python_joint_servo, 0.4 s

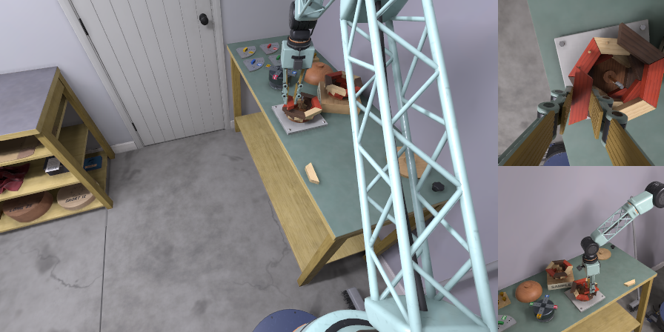R joints -7 57 70 -1 55 3, 988 107 135, -3 -1 -100, 7 -100 1, 29. Torso joints 222. Base. Camera 56 217 795, 62 5 -79, 9 -100 0
arm.servo_j([-0.115, 0.995, 1.214, -0.013, 0.963, 0.051])
arm.gripper.move(0.029)
torso.move(0.222)
base.move(0.000, 0.000, 0.000)

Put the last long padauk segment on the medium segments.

arm.servo_j([-0.129, 1.034, 1.150, -0.003, 0.966, -0.006])
arm.gripper.move(0.020)
